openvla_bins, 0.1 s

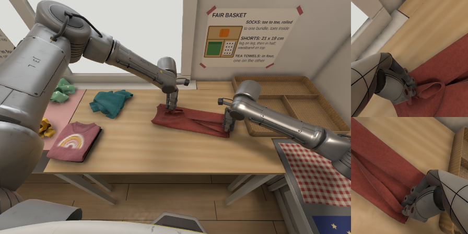R 241 54 736, -8 90 43, 17 -41 89, 0, tips 17 41 135, 26 53 136, 6 52 136, -11 51 131. L -17 -48 802, -8 90 42, -17 41 -90, 0, tips 18 -46 134, 26 -56 136, 7 -48 134, -11 -51 132. Base. Head 9 52. Camera 1486, 0 -62 -79

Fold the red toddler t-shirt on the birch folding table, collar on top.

128 128 127 128 128 128 0 128 128 128 128 128 128 128 128 128 128 128 128 128 129 125 128 128 128 0 128 128 128 128 128 128 128 128 128 128 128 128 128 128 128 128 128
